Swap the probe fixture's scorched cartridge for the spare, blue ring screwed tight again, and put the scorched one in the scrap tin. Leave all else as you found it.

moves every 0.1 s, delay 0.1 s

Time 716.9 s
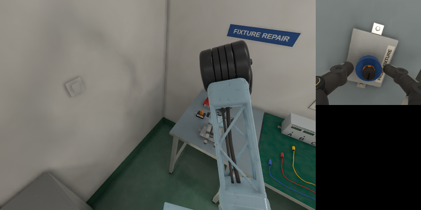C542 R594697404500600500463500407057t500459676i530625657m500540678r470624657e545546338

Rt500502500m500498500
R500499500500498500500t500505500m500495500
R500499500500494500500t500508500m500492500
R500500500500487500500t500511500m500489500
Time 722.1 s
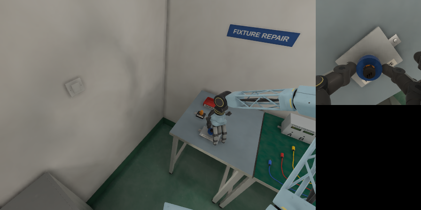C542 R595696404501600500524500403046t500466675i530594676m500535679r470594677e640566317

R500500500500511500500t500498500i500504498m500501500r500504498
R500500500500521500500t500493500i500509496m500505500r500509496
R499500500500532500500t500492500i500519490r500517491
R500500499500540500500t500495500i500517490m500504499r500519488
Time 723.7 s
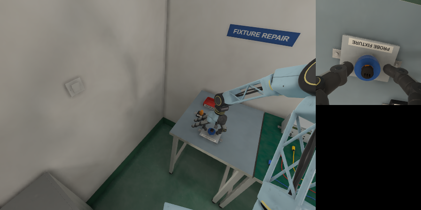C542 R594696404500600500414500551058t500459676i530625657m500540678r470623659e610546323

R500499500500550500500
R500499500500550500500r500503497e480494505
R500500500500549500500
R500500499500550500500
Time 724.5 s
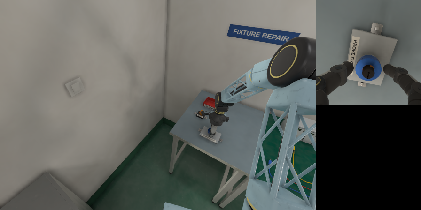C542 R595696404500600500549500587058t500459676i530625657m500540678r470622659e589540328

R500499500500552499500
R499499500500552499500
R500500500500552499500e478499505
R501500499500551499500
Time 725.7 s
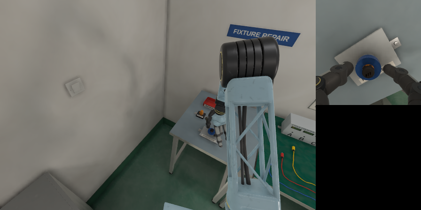C542 R594696404500600500526500404058t500459676i530625657m500540678r470622659e556542335

R500500500500544500500
R500500500500536500500
R500499500500523499500e482506504
R501500500500509499500
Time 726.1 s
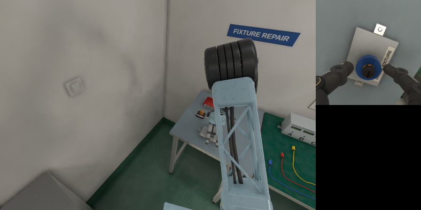C542 R594695404500600500466500406058t500459676i530625657m500540678r470622659e548544337

hold
hold
R500500499t500501500m500499500r500502498
R499500499500498500500t500505500m500496500
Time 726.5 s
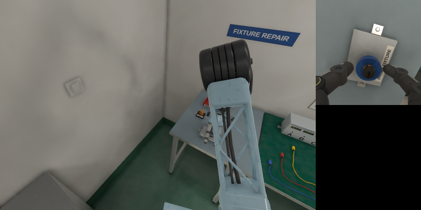C542 R594695404501600500463501407057t500459676i530625657m500540678r470622659e545545337

R500500500500493500500t500508500m500492500
R500500500500487500500t500511500m500490500
R500500500500476500500t500506500m500495500
R500500500499465501500t500503499m500496499
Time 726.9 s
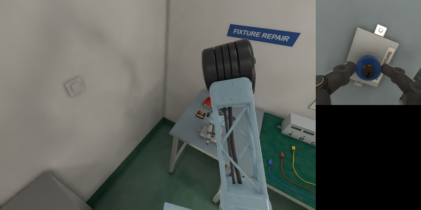C542 R594695404501600501483501401046t500465677i530625657m500534679r470621660e548544337

R500500499499457501500t500507498i500495504m500489497r500501499
R500500499500452501500t500512496i500493506m500482494r500497503
R499499499500450500500t500514496i500493506m500480494r500493506
R500500499500450500500t500515496i500492506m500480494r500492506
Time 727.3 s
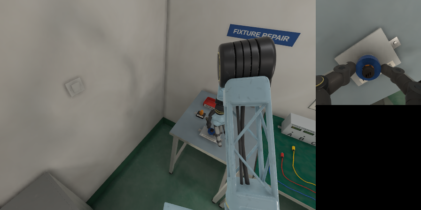C542 R594695404500600500542500409044t500465676i530620661m500532678r470619662e555542335

R499499499500450501500i500492506r500492506
R500499499500449501500t500514496i500492506r500493505
R500499499499448500500i500492505r500494504
R499499499499448500500i500492505
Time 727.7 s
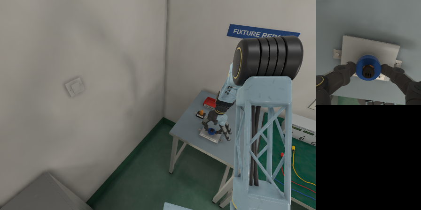C542 R594695404501600500593500464044t500465676i530611668m500533678r470610669e565540333

R500499499500448501500i500492505r500497502
R500499499500447501500i500492505r500497502
R500499499500447501500
R500499499499448501500e529500493
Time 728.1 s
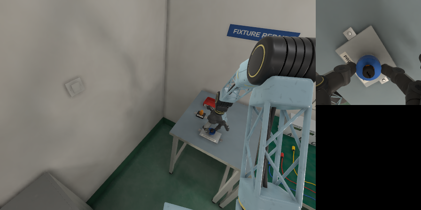C542 R594695404501600500591499542044t500466676i530601674m500533678r470606672e575539330

R500499499499448501500
R500499499500448501500
R500499499500448501500
R500499500500449500500
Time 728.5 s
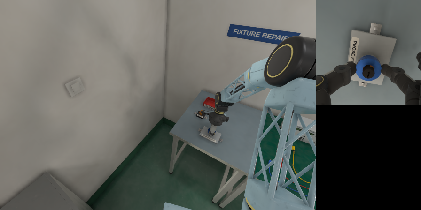C542 R594695404500600500524500597044t500466676i530599675m500533678r470605672e589540327

R500499500500450500500
R500499500499450501500
R500500500499450501500
R500499500500450501500e527507494
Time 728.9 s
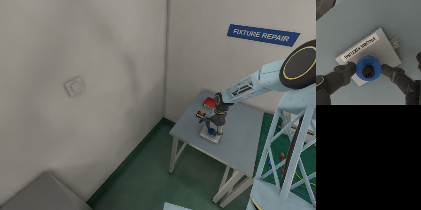C542 R594695404500600500451500587044t500466676i530599675m500533678r470605672e599542325

R500499500500450500500
R500500501500451500500
R499499501500452500500
R499499501500452501500e526512494
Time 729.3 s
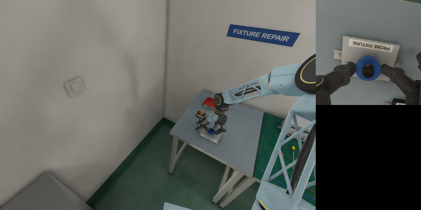C542 R595696404501600500408501539044t500465676i530599675m500533678r470605672e607544323

R499499501500452501500
R499499501500452500500
R499499501500452500500
R499500500500453500500e525515495
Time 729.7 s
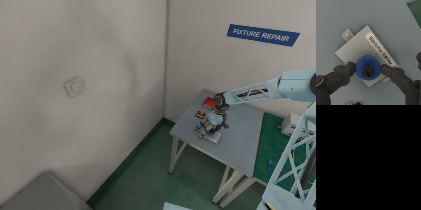C542 R595695404501600500406501467044t500465676i530599675m500532678r470605672e618549321

R499500500500453500500
R498500500500454501500
R498501500499454501500
R499501500500454500500
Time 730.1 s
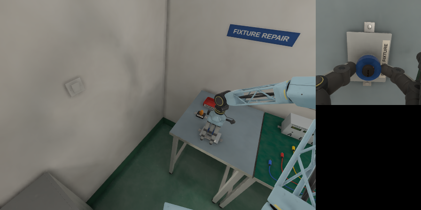C542 R595695404500600500450500414044t500465676i530599675m500532678r470605672e628555318

R499500501500455500500
R499500500500459500500
R499500500500465500500e516515497
R499500500500476500500
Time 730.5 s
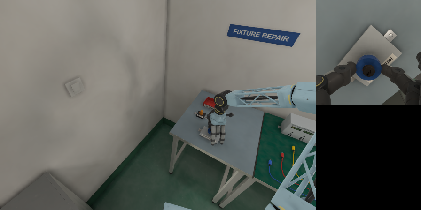C542 R594695404501600500512500401043t500466675i530599675m500532678r470605672e636562317

R500498500500488501500
R499498500500494500500
R499498500500497500500
R499498500
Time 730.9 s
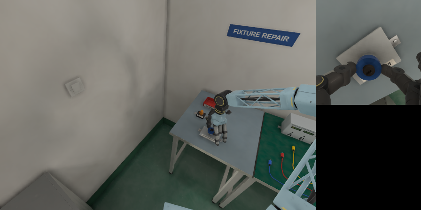C542 R594694404501600500531500405043t500466675i530599675m500532678r470605672e639565316

hold
hold
hold
R500493499
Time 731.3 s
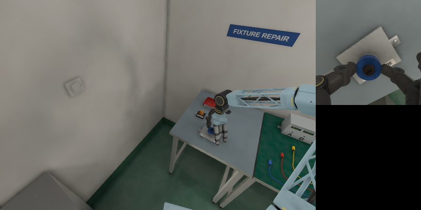C542 R594694404500600500531500405043t500466675i530599675m500532678r470605672e639565316

R501486499
R499480501500502500500
R495478504499505500500
R485480510499514500500
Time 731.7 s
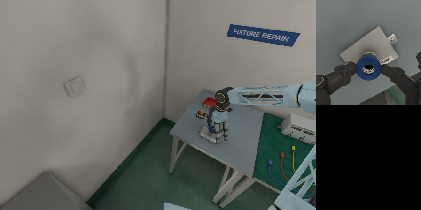C542 R593686405500600500528500404043t500466675i530599675m500532678r470605672e637561314

R474486516500524500500
R465495522500532500500
R460501524500536500500
R461509524500535499500e466502531
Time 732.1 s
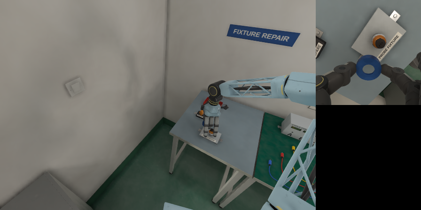C542 R582683412500600500490500400043t500466675i530599675m500532678r470605672e629557320

R464515522500532499500
R473527516500525500500
R483537510501516500500
R493536504501508500500
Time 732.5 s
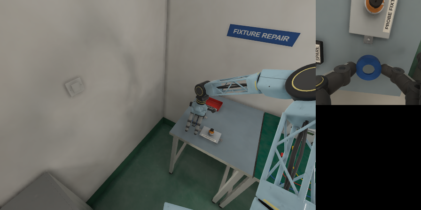C542 R568692420500600499450499414043t500466675i530599675m500532678r470605672e615560333

R498528501
R500518500
R500513499
R500507500
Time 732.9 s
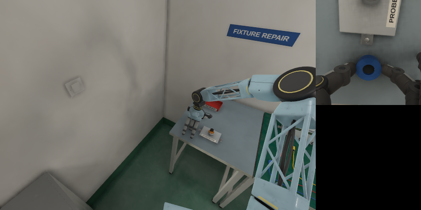C542 R566703421500600500446500416043t500466675i530599675m500532678r470605672e613566339

hold
hold
Rt500508498m500488497
R500500500500501500500t500501500m500498500
Rt500499500m500501500
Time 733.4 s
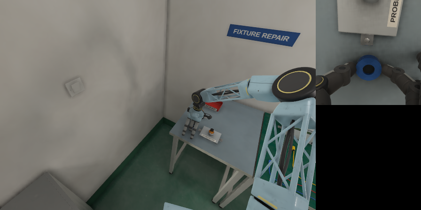C542 R567704421500600500446500416043t500466675i530599675m500533678r470605672e613567340

hold
Rt500499500
Rt500499500m500501500
R500495500t500496500m500504500
R500488500500499500500t500491500i500512493m500508500r500509494
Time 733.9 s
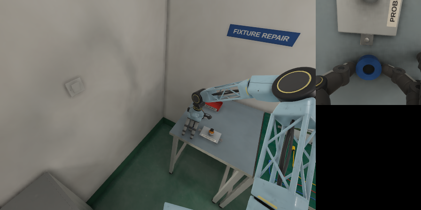C542 R566704421500600500445500416047t500464676i530599675m500535678r470605672e613567340

R501476500i500515491r500510493e503490491
R501466499500501500500t500495500i500514491m500504500r500509493e503484486
R506458496500507500500i500510493r500508494
R513457492500514500500r500511491
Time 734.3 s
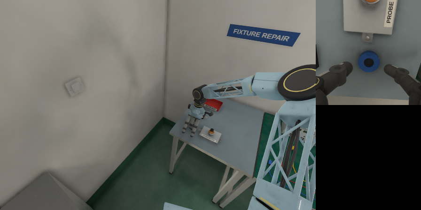C542 R567695421500600500445500416061t500457676i530613667m500542678r470613667e613562336

R523469486499525500500i500505496
R532484481499534500500i500505496r500505495
R538494477500541500500i500505496r500504496
R540498475500544500500i500505496
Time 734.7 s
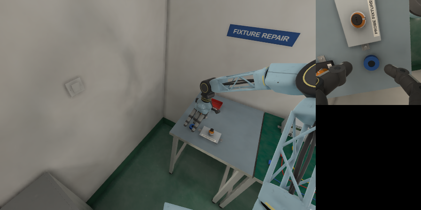C542 R578681414500600500415500447062t500457676i530618663m500542678r470621660e613547322

R536502477500539500500i500505495r500503497
R529506482499531500500i500504496r500503497e502491488
R519510488499521500500i500504496
R511512494500511500500i500503497r500503497
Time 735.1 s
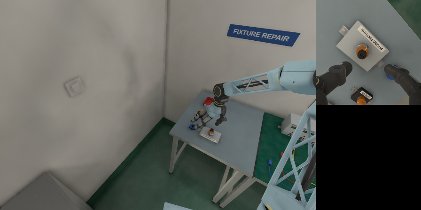C542 R591682406500600500400500494062t500457676i530620661m500542678r470620661e613542317

R504508497500504499500r500503497
Rr500503497
R500500500500500500500i500503497r500506495
Ri500503497
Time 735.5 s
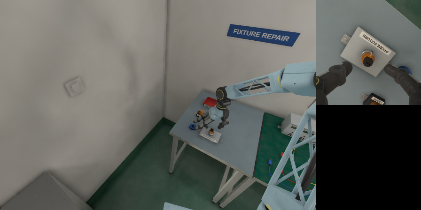C542 R594685404500600500400500505062t500457676i530619662m500542678r470618663e613542317

R500501500t500501500i500506494m500499500
R499506500t500505500m500495500r500503497
R500513500t500508500m500492500
R501516500499500500500t500511500m500489500
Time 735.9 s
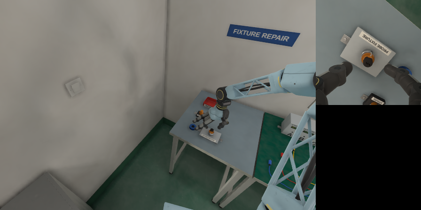C542 R594687404500600500400500505057t500459676i530619662m500539678r470623658e613544318

R500515500t500512500m500488500
R500511500t500512500m500488500
R501506500t500512500m500488500
R500502499t500512500m500489500
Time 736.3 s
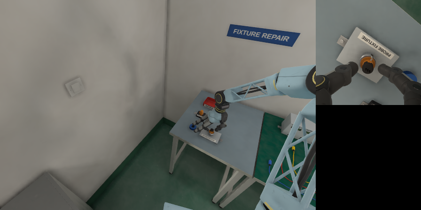C542 R594693404500600499400500505031t500471676i530619662m500526678r470621660e614546321

R500501500t500505500m500497500
Rt500507498i500504496m500489496r500502498
R500500500t500516493i500501499m500475488r500499501
Rt500525488i500498502m500461479r500495504
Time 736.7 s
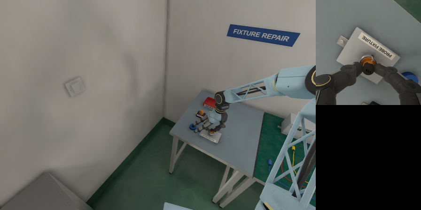C542 R594693404500600499400500505017t500478676i530618662m500519678r470621661e614547321

Rt500525487i500495504m500461478r500493506
Rt500526488i500495504m500461479r500492506
R500498500i500494504r500493505
R500494500i500495503r500495503
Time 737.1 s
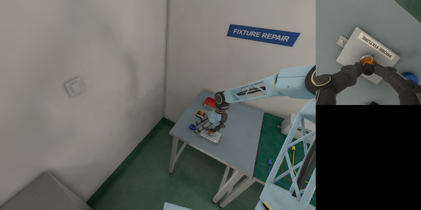C542 R594694404500600499400500505015t500480675i530613667m500518677r470612668e614547321

R500489500i500497502r500499501
R500481500
R501475501
R503469507500502500500
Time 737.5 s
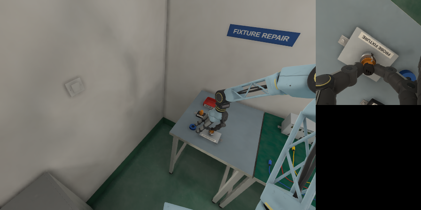C542 R594690404500600500400500505015t500480675i530605672m500518677r470606672e613544319

R505467518501503500500
R510474534502506499500
R514486548502509499500
R517496557502510499500e502526530
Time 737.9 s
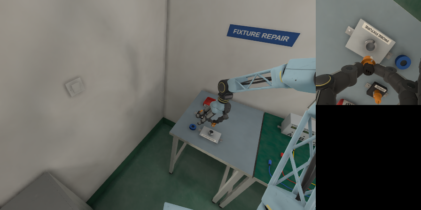C542 R598676415501600502401501512015t500480675i530606672m500518677r470607671e611544320

R518499558503511498500e501531533
R518500558503511498500e497532533
R517501559504510498500
R517502560504510498500
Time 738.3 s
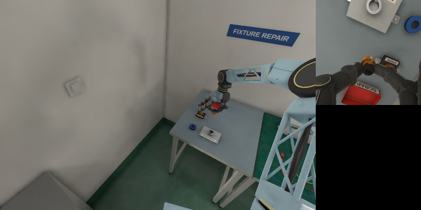C542 R605675440503600504404501528015t500480675i530606672m500518677r470607671e611558335

R517501558504511498500
R516501554504510499500
R515501550504509499500
R514505545504508498500
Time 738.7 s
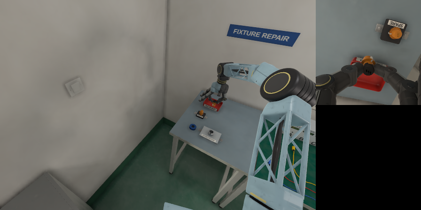C542 R612675464504600508409501542015t500480675i530606672m500518677r470607671e606577349

R511511539504507498500
R510516534503506499500
R507519524502504499500
R503522512
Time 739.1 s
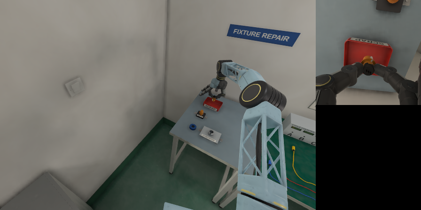C542 R617679479506599510414500551015t500480675i530606672m500518677r470607671e601592358

R501514504
hold
hold
hold
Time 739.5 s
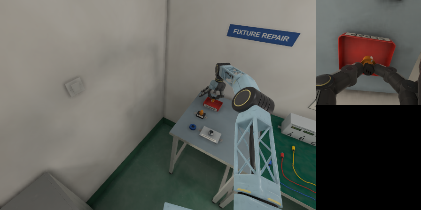C542 R617685482507599511414500552015t500480675i530606672m500518677r470607671e599599361

R502508498501501500500
R503517496t500520491i500502499m500467483r500500499
R504522496t500516494m500474488
R504521496t500513495m500478491
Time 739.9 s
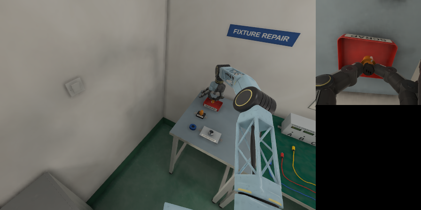C542 R618690481507599512415500552015t500480675i530607671m500518677r470605672e601599360

R503516497499500501500t500511496m500481492
R502509498t500510497m500483494
R501504499t500509497m500485494
R500501499t500508497m500486495
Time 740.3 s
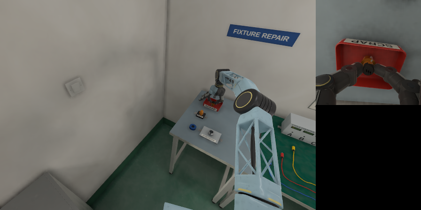C542 R619696480506599511415500552016t500479675i530608671m500518677r470601674e602601361

Rt500508497m500487495
Rt500507498
R500500500m500488496
hold
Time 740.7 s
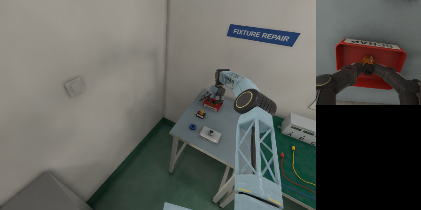C542 R619696480506599511415500552016t500479675i530608671m500518677r470601674e602601361

hold
hold
R500500500
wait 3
Rm500489496r500506497
R500501500t500504499m500495498r500503498
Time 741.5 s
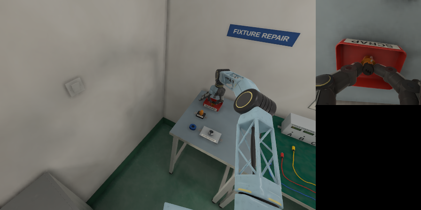C542 R619695480506599511415500552017t500478676i530608671m500518678r470601674e602601361

R500502500t500499500m500499500r500499500
R500502500500499500500m500501500r500496502
Rt500499500r500495503
Rt500499500m500501500r500497502
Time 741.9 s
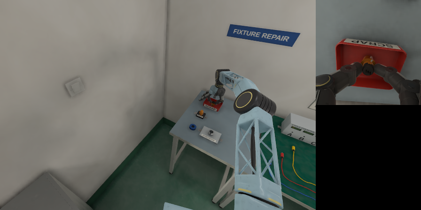C542 R619696480506599511415500552019t500477676i530608671m500520678r470602674e602601361

R500500500500499500500t500498500i500502499m500502500r500500501
Rt500494500i500505497m500506500r500507496
R500498500t500491500i500508494m500509500r500513492
R500493500500501500500t500489500i500510492m500511500r500517488
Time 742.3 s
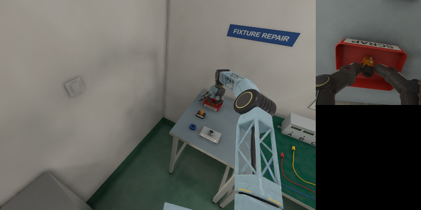C542 R619696480506599511414500551024t500475676i530610669m500522678r470602674e602601361

R499485499t500488500i500511491m500512500r500513491
R498475498500499500500t500488500i500509492m500512500
R495468495499494499500t500491500i500506495m500510500r500506495
R486473488497481499500t500494500m500506500r500507494
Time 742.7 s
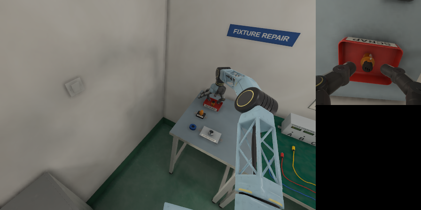C542 R619688480506599511413500550053t500461676i530622659m500537678r470617664e602595359

R475483481496468499500r500507494
R468493474495457499500
R463497469494450499500
R461499468494448499500i500500499e512479485
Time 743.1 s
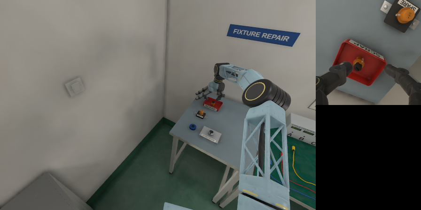C542 R609682472504600508400504509061t500457676i530624657m500541678r470624658e604585354

R462500469494448500500
R466504472495453501500i500501499
R471507476496461502500
R480512484497474502500
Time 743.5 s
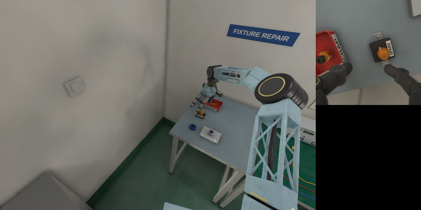C542 R594682459502600503422503438061t500457676i530624657m500541678r470624657e608576348

R491515492498487501500
R496511497499495501500
hold
hold
